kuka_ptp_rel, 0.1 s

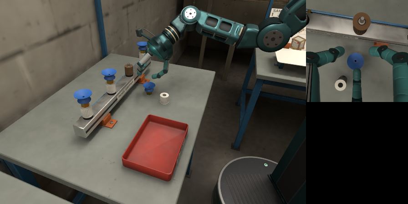R joints 22 27 75 43 -63 97, 647 -151 104, 45 -16 -88, -65 -73 -20, 55, tips 0 -37 152, 31 18 152, -31 18 152. Torso joints 743. Camera 652 560 477, -4 -80 -59, -100 4 1

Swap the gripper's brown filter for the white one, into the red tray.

PTP_REL {A1 0.48, A2 2.58, A3 -3.09, A4 2.06, A5 1.13, A6 -2.07}
GRIP(59.3)
